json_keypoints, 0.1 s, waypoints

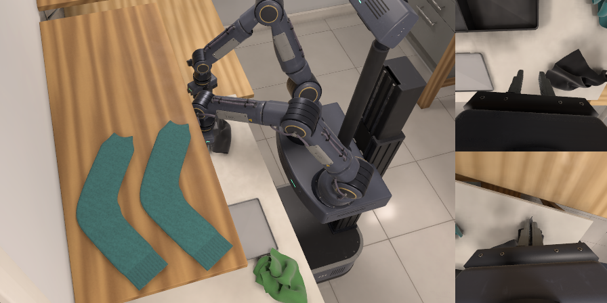R 404 -369 41, 0 0 -100, -94 -35 0, 4. L 475 -84 141, -1 1 -100, -12 -99 -1, 32. Base. Camera 724 825 1466, -20 -54 -82, -95 30 3
{"right": {"points": [403.9, -369.3, 161.2, 414.9, -365.0, 41.2, 392.6, -373.2, 41.2]}, "left": {"points": [475.9, -84.9, 261.2, 471.9, -109.8, 141.0, 478.3, -57.9, 141.4]}, "base": [0.0, 0.0, 0.000]}

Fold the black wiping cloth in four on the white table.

{"right": {"points": [402.0, -388.4, 167.6, 411.1, -384.9, 47.6, 392.3, -391.9, 47.6]}, "left": {"points": [470.5, -146.9, 246.4, 465.4, -172.5, 126.4, 475.3, -121.2, 126.4]}, "base": [0.5, -0.8, 0.001]}
